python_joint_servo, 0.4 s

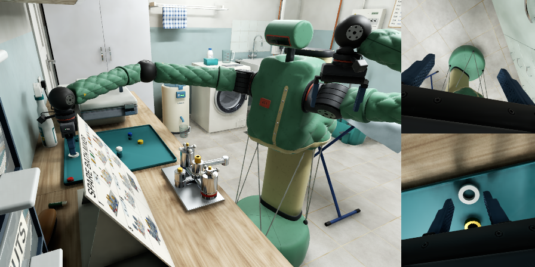R joints 99 40 -102 66 -81 87 -138, 979 -391 900, 0 0 -100, -29 -96 0, 52. L joints 131 78 -90 136 -54 110 -85, 416 361 1157, -1 0 -100, 50 -86 0, 110. Torso joints 528. Base. Camera 1226 622 1384, -63 -66 -41, -73 68 2
right.servo_j([1.725, 0.707, -1.782, 1.151, -1.420, 1.512, -2.417])
right.gripper.move(0.052)
left.servo_j([2.280, 1.362, -1.567, 2.374, -0.939, 1.925, -1.486])
left.gripper.move(0.110)
torso.move(0.528)
base.move(0.000, 0.000, 0.000)

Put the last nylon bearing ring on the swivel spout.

right.servo_j([1.704, 0.708, -1.783, 1.152, -1.429, 1.491, -2.416])
